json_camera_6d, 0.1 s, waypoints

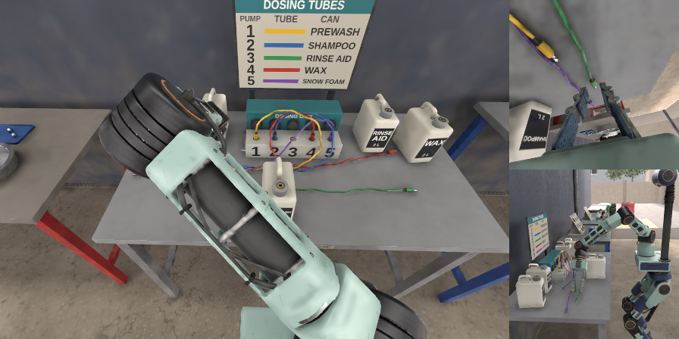R -267 17 793, -56 52 64, -5 75 -66, 30. Base. Camera 1451, 0 -66 -75
{"arm": {"position": [-0.267, 0.017, 0.793], "rotation": [0.825, 0.406, 0.393, -0.054, 0.748, -0.661], "gripper": 0.030}, "base": [0.000, 0.000, 0.000]}

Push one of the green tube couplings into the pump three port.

{"arm": {"position": [-0.278, 0.020, 0.795], "rotation": [0.820, 0.418, 0.390, -0.067, 0.748, -0.661], "gripper": 0.030}, "base": [0.000, 0.000, 0.000]}
